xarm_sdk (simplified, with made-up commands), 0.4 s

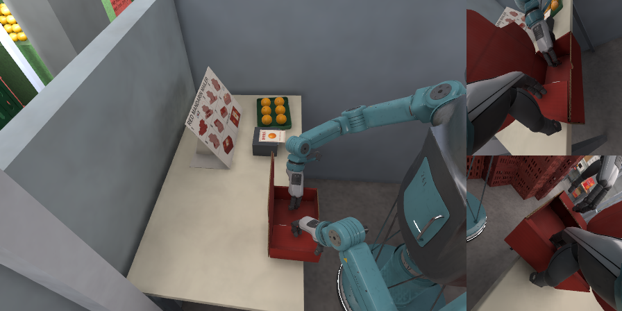R 496 -108 20, 11 -7 -99, -3 100 -7, 51, tips 15 14 124, 21 81 125, 4 80 125. L 453 100 99, 6 12 -99, -66 75 6, 67, tips 15 -6 124, 21 -88 126, 4 -88 126. Base. Camera 543 503 952, 18 -65 -74, -98 -16 -10
right.set_servo_cartesian([496.1, -107.7, 20.5, -175.9, 6.4, -178.0])
right.set_gripper_position(454)
right.move_thumb(14.8, 13.9, 124.1)
right.move_index(21.2, 80.6, 125.1)
right.move_middle(3.8, 79.7, 125.3)
left.set_servo_cartesian([452.7, 100.0, 98.6, 176.8, 7.1, -138.8])
left.set_gripper_position(594)
left.move_thumb(15.0, -5.8, 124.3)
left.move_index(21.2, -88.1, 125.6)
left.move_middle(4.0, -87.7, 125.8)
base.move(0.0, 0.0, 0.0)

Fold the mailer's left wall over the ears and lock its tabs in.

right.set_servo_cartesian([495.2, -112.0, 6.3, -173.8, 6.2, -177.8])
right.set_gripper_position(479)
right.move_thumb(14.9, 13.3, 124.0)
right.move_index(21.8, 85.9, 125.2)
right.move_middle(3.8, 80.1, 125.3)
left.set_servo_cartesian([479.6, 104.9, 87.9, 185.3, 12.8, -165.7])
left.set_gripper_position(605)
left.move_thumb(15.1, -5.2, 124.1)
left.move_index(21.6, -88.6, 125.5)
left.move_middle(4.1, -88.1, 125.5)
base.move(0.0, -0.1, 0.0)
